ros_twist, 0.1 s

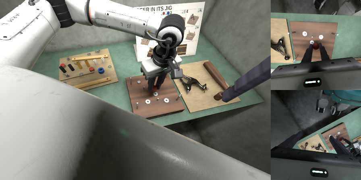R 324 -185 320, 0 0 -100, 0 100 0, 128. L 401 61 123, -1 1 -100, -74 67 1, 29. Base. Head 25 59. Camera 131 29 535, 46 22 -86, 42 -91 0

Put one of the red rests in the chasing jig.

right_twist: {linear: {x: 0.000, y: 0.000, z: 0.000}, angular: {x: 0.00, y: 0.00, z: 0.00}}
right_gripper: {position: 0.128}
left_twist: {linear: {x: 0.006, y: -0.213, z: -0.076}, angular: {x: 0.00, y: 0.00, z: 0.00}}
left_gripper: {position: 0.000}
cmd_vel: {linear: {x: 0.000, y: 0.000}, angular: {z: 0.00}}
head: {pan: 0.00, tilt: 0.00}
